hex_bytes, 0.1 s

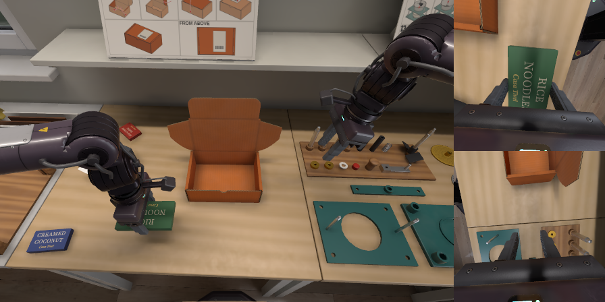R 259 436 359, -20 98 2, 3 -1 100, 40. L -208 542 224, 0 100 0, 1 0 -100, 74. Base. Head 0 51. Camera 649, 0 78 63, 100 0 0

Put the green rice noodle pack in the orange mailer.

7FC800800800800800A219047357EC7FA7FF81B595800800800800800
